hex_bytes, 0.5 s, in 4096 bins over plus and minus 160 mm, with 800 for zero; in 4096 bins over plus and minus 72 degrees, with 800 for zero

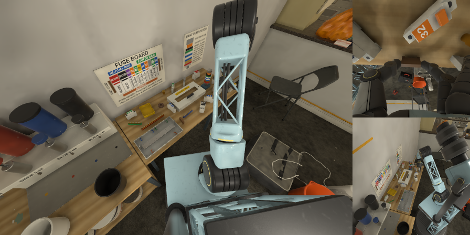R 386 720 695, 14 98 -15, 76 -1 65, 49, tips 0 -38 176, 30 125 157, 0 35 178, -30 125 157. Camera 757, 0 83 55, 100 0 0

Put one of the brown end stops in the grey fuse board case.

7F38047CA800800800CE88009F372680076787C80053C67A80076787C
